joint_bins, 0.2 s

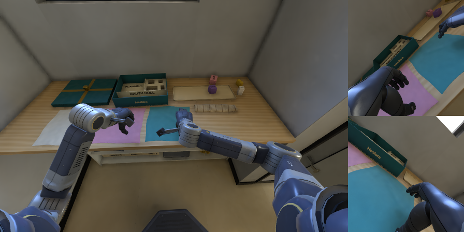R joints 32 54 -93 104 1 -77 74, 535 -54 884, 33 0 -94, 94 2 33, 96, tips 15 -12 123, 21 106 124, 4 107 125, -13 107 121, -27 103 103. L joints 51 41 -60 115 31 -89 17, 491 186 936, 7 -2 -100, -98 21 -7, 45, tips 15 -17 124, 21 -77 125, 4 -77 125, -13 -78 122, -28 -80 109. Torso joints 555. Base. Camera 112 -3 1415, 67 -4 -74, -5 -100 0

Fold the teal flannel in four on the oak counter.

133 127 124 133 125 129 127 255 128 130 129 128 123 129 128 125 128 128 125 128 128 124 130 131 121 124 132 121 133 127 131 128 131 128 128 125 128 128 126 128 128 125 128 128 125 128 128 128 128 128
